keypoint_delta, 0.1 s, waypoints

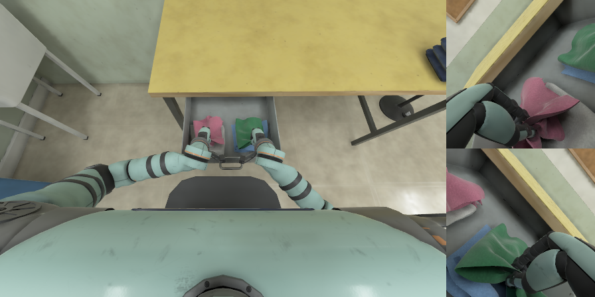R 128 591 239, 0 99 17, 0 -17 99, 1, tips 13 30 105, 18 44 106, 3 43 106. L -66 583 241, 0 99 17, 0 17 -99, 0, tips 13 -29 105, 18 -42 105, 4 -40 105. Base. Head 0 63. Camera 1323, 0 95 32, 100 0 0

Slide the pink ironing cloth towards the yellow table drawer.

R500513501500500490500504482t506538479i497475486m502487493 L500509502500501484500503484t505464481i496524486m500510494 B500501500 E500499
